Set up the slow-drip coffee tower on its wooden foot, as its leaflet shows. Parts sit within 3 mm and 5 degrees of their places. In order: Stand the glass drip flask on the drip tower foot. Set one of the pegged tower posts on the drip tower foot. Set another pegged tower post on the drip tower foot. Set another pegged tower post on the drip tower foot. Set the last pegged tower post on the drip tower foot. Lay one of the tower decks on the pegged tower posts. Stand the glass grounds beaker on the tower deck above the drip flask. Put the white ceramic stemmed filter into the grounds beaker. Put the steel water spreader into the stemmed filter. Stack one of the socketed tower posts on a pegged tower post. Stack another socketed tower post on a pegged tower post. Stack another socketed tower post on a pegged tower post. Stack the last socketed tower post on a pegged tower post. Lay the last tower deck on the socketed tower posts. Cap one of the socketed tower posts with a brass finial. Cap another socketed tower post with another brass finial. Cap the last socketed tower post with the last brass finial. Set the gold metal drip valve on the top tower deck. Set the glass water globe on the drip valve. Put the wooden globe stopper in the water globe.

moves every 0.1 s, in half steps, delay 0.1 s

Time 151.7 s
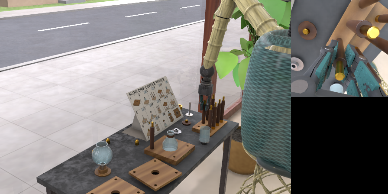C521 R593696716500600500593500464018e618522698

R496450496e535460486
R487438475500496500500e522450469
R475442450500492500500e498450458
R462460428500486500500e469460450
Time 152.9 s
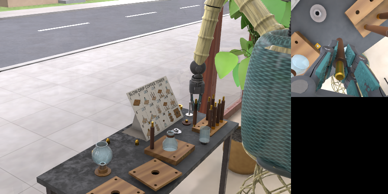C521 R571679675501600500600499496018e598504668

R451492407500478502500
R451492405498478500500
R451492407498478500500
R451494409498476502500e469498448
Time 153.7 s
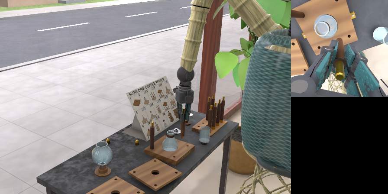C521 R550676634501600500595499531018e579502638

R455504417498486502500e471510452
R466520436498492500500e464522460
R478534459
R489534481
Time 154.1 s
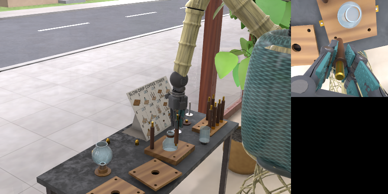C521 R541678616501600501591499541018e572505626

R496524496
R500512500
hold
hold
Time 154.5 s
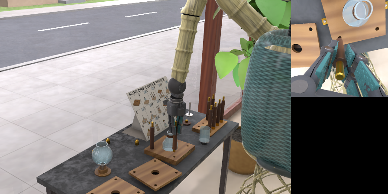C521 R539684614500600500591500541018e566510623

hold
hold
R502500502
hold
hold
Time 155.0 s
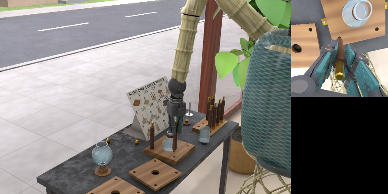C521 R539684614500600500591500541018e566510623

hold
R502514500
R502526500
R500528498
R498522498
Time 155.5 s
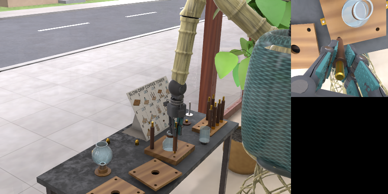C521 R540687614500600500591500541018e564512622

R500518500
R502514500
R502516500
R500520498
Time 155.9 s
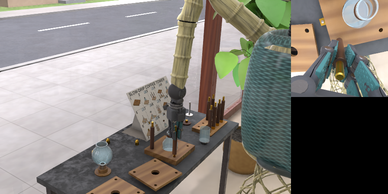C521 R539691614500600500591500541018e561516620

R500518498
R500514500
hold
R500502500
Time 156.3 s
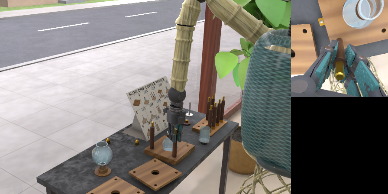C521 R539695614500600500591500541018e558519618

hold
hold
R500502500500500500521
hold
hold
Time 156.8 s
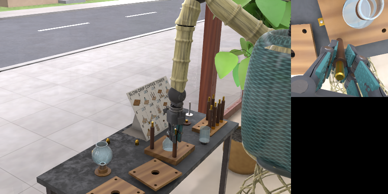C521 R539695614500600500591500541023e558519618

hold
R500484500
R500458500
R500436500
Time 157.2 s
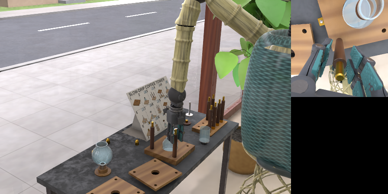C521 R539694614500600500591500541039e558518619

R500422504
R499428522e563446554
R497448548500504500500e556464571
R504468574500510500503
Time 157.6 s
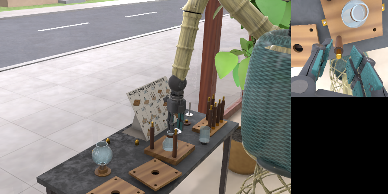C521 R539679616500600500591500541039e570506626

R515484593500516500500
R526492600500520500500
R534496600500520500500
R543498599500520500500e542498570
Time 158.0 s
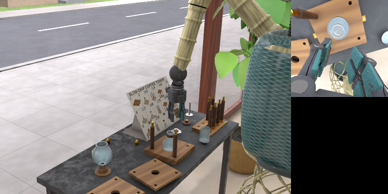C521 R542674635500600500595500531042e580503642

R547500595500522498500e544498565
R549500593502520498500e545498557
R551498591502520500500e547498555
R555496591502520500500e551496553
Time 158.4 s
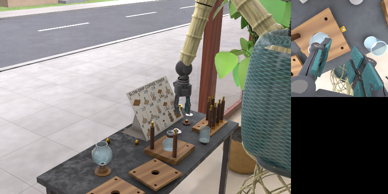C521 R552674657500600499599500515042e591503658

R555498589502520498500
R555498589502520498500
R557498589502520500500
R559498587500520500500
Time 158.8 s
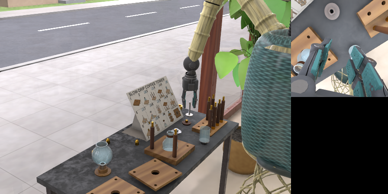C521 R564674677500600500600500500042e603503671

R561498588500520500500e567504550
R561498588502520500500e566506544
R561498586502520498500e566506540
R561496584502522498500e566508538
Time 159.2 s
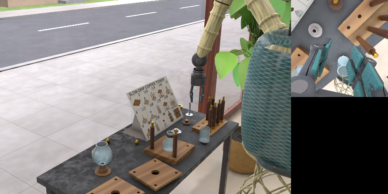C521 R578673697499600499599501484042e619504683

R561496584502520498500
R563500584502518498500
R559500581502516500500
R552504567500510500500e558516529
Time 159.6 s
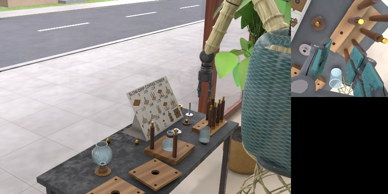C521 R592673716500600500595500469042e635506691

R541508552e543518524
R526514534502502498500e517516517
R507518512
R498514500
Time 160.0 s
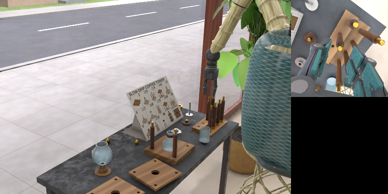C521 R601675728500600499593500464042e646510697

R498504498
hold
hold
hold
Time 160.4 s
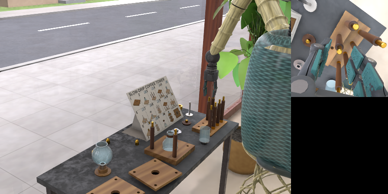C521 R601677728500600500593500464042e644511698

hold
hold
R498500498
hold
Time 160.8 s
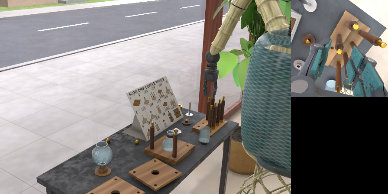C521 R601677728500600500593500464042e644511698

hold
hold
R500498498
R500502498
R500520498
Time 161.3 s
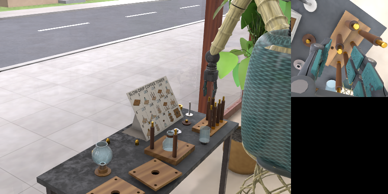C521 R601677728500600500593500464042e643511698

R500540500
R500558500
R500564500
R500554498
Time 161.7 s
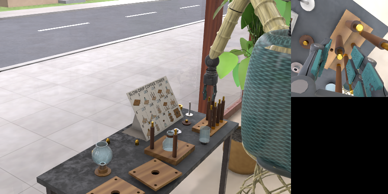C521 R601685728500600500593500464042e638517701

R500536498
R500520498
R500512498
R500506500
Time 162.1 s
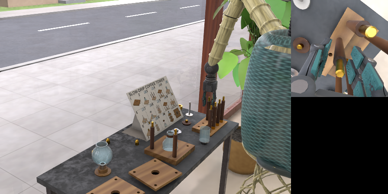C521 R601695728500600500593500464042e632523704

hold
hold
R500498498500500500460
R500498498500500500460
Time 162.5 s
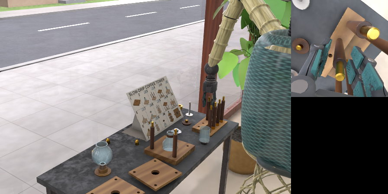C521 R601696728500600500593500464042e632524705

R500498498500500500461
hold
R500496498
R498474498e522482493
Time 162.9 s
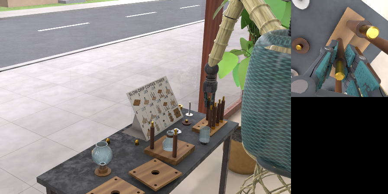C521 R601695728500600500593500464018e632524705

R496450496500498500500e533464484
R489434475500496500500e522450469
R479432453500492500500
R466440432500484500500
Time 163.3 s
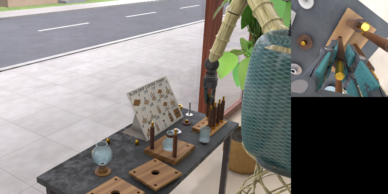C521 R600686726500600500594500466018e637517701

R460452422500478500500
R460462420500476500500
R462472424498478500500e474470462
R464484428498480500500e472482470
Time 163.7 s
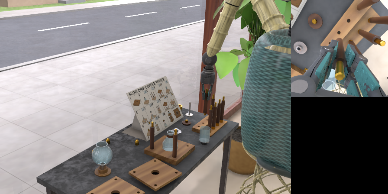C521 R592675710500600501598500480018e630505689

R468494432498480500500e462488472
R462502424500478500500e446492465
R455506411500474500500e432494456
R455506407500472500500
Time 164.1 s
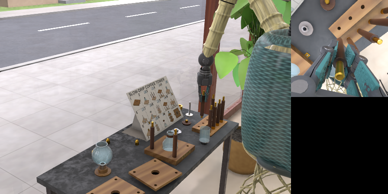C521 R585673694500600500600500496018e620502681

R455506407498474500500
R455506407498474500500
R455508409498474502500
R453508407498474502500
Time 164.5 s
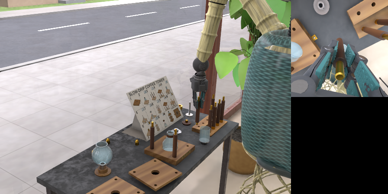C521 R575675673501600501599499517018e603501668

R455508407500474500500
R457510411500476500500
R459512416498478502500
R468518436498488502500
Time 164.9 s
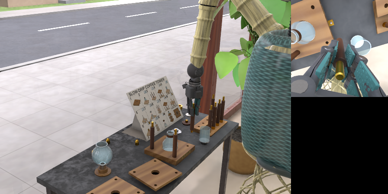C521 R565677653501600501593499536018e587502651

R478524457
R487526477
R494520494
R500512502
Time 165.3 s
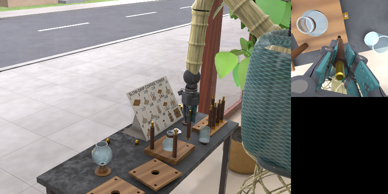C521 R560682642500600500591500541018e577506641

hold
R500498500500498500500
R500498498
R500502498
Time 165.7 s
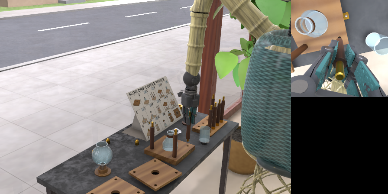C521 R560684642500600500591500541018e575507642

R500514500
R500524500
R500524500
R502520500
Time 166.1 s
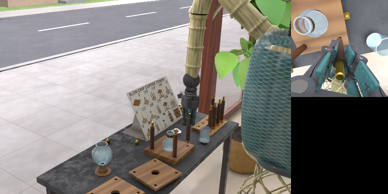C521 R559687642500600500591500542018e572510641

R502516500
R500514500
R498516498
R500520498
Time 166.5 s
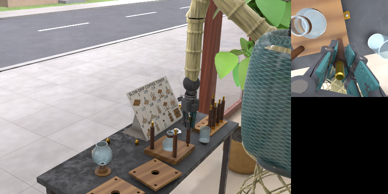C521 R560691642500600500591500542018e568513639

R500518500
R500514500
R500508500
hold
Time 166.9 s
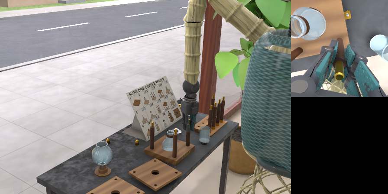C521 R560695642500600500591500541018e565517638

hold
hold
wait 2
R502500500
hold
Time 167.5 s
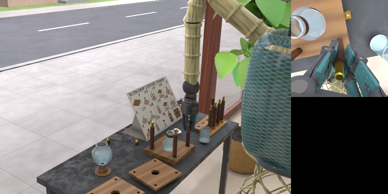C521 R560695642500600500591500542018e565518638

hold
hold
R500500500500500500521
hold
hold
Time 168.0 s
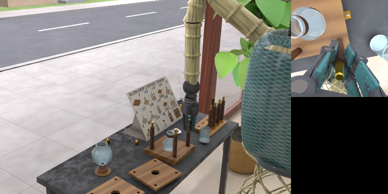C521 R560695642500600500591500542023e565518638

hold
R500486500
R500458500
R502434500
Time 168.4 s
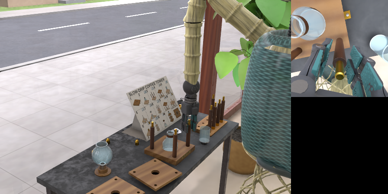C521 R560694642500600500591500541039e565516638

R502422504e582432535
R505428524500498498500e591442559
R509446559500494500500e593462585
R517468587500490500503e590486601
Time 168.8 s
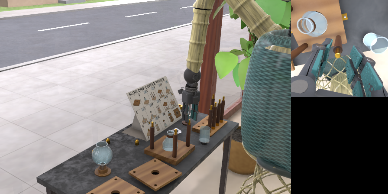C521 R560678645500600500591500542039e582503646

R522486601500486500500e586502605
R526496602500486500500
R530498602500484498500
R534498600500484498500
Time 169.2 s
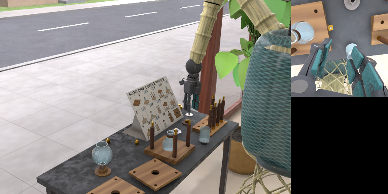C521 R565674666499600500586501550042e602502669

R538500600500484500500e592520579
R542500601502484500500e596522574
R545498599502484500500
R547498595502484500500
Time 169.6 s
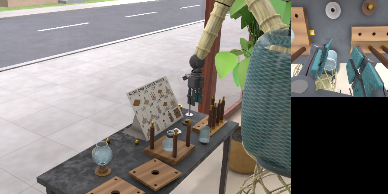C521 R573674688500600499579501561042e624507688

R551498593502484500500e597526548
R555498591502484500500e602528544
R559498589502484500500e600530538
R561498588502484498500e594528529
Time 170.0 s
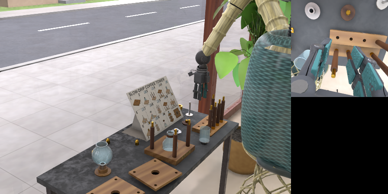C521 R585673709499600499571501570042e648514701

R563496584500484498500
R565496582500484500500
R568500578502486500500e581526513
R560504566502490498500e562524509
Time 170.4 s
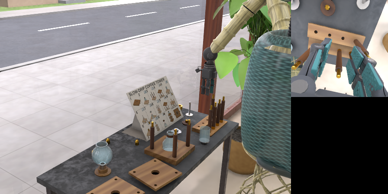C521 R599673728499600499562501579042e671521707

R545508549e540518506
R528512530e518514505
R511516513
R502514502
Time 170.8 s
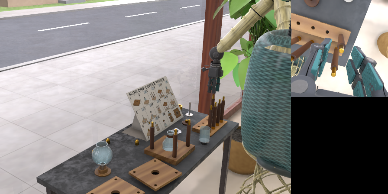C521 R610675740500600499558501582042e682527709

hold
hold
hold
hold
